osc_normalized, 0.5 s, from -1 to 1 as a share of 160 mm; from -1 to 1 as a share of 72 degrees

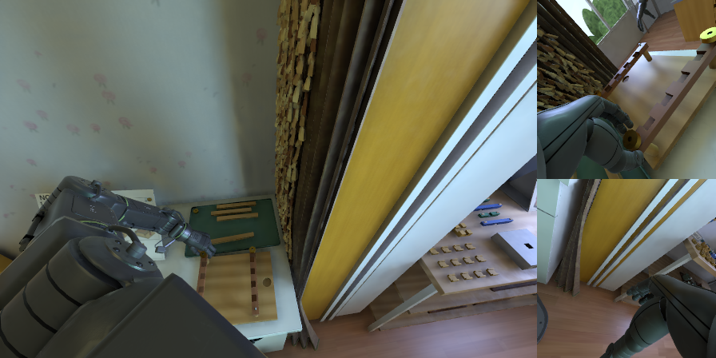R 222 -260 734, -9 -3 -100, 95 29 -10, 81, tips 13 -10 103, 18 89 104, 3 90 105, -11 90 102, -24 88 86. L 278 459 838, 0 0 -100, -45 89 0, 33, tips 13 -17 104, 20 -62 105, 6 -62 105, -8 -33 55, -18 -33 50. Base. Head 35 45. Camera 117 49 1596, 58 41 -70, 58 -81 0

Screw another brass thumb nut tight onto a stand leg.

[-0.002, 0.000, 0.001, 0.000, 0.000, 0.000, -1.00, 0.000, 0.000, 0.000, 0.000, 0.000, 0.000, 0.000, 0.000, 0.000, 0.000, 0.000, 0.000, 0.000, 0.000, 0.000, -0.006, 0.002, 0.002, -0.001, -0.002, 0.232, 0.19, 0.000, 0.000, 0.000, 0.000, 0.000, 0.000, 0.000, 0.000, 0.000, 0.000, 0.000, 0.000, 0.000, 0.000, 0.000, 0.000, 0.000, 0.000, 0.000, 0.000]
